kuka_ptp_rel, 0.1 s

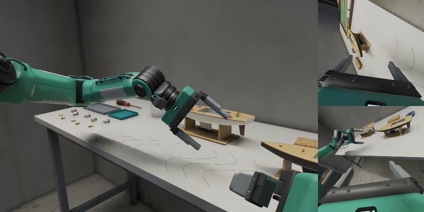R joints 44 21 -21 97 -88 87 -15, 608 -66 975, -2 90 -43, 89 -18 -42, 110. L joints 32 70 -31 125 51 -55 119, 594 333 919, 76 -23 -61, -56 25 -79, 110. Torso joints 537. Camera 477 -300 1153, -2 97 -25, 100 1 -4

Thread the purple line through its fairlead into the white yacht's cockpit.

L: PTP_REL {A1 1.77, A2 0.74, A3 -1.49, A4 0.50, A5 2.27, A6 -4.36, A7 2.94}
